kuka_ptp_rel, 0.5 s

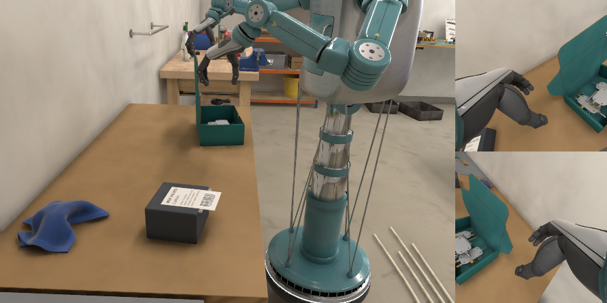R joints 61 59 -59 107 70 -57 32, 500 -224 1113, -6 25 -97, 96 29 2, 64, tips 15 8 125, 21 87 125, 4 86 125. L joints 37 48 -29 113 55 -75 36, 485 222 1101, -5 -28 -96, -99 15 0, 64, tips 16 -7 125, 21 -86 126, 4 -85 125. Torso joints 447. Base. Camera 614 1260 1331, -14 -91 -40, -99 14 2

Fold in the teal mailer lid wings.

R: PTP_REL {A1 -3.38, A2 -4.67, A3 0.55, A4 -2.18, A5 -9.80, A6 0.24, A7 20.66}
R: GRIP(47.9)
R: SET_thumb({thumb_x 0.0, thumb_y 7.4, thumb_z -0.1})
R: SET_index({index_x -0.1, index_y -8.1, index_z -0.4})
R: SET_middle({middle_x 0.1, middle_y -6.9, middle_z 0.1})
L: PTP_REL {A1 2.31, A2 -10.42, A3 -2.82, A4 -11.17, A5 -6.81, A6 3.52, A7 6.14}
L: GRIP(47.4)
L: SET_thumb({thumb_x -0.4, thumb_y -7.6, thumb_z 0.0})
L: SET_index({index_x 0.0, index_y 6.7, index_z 0.0})
L: SET_middle({middle_x 0.1, middle_y 7.7, middle_z 0.1})
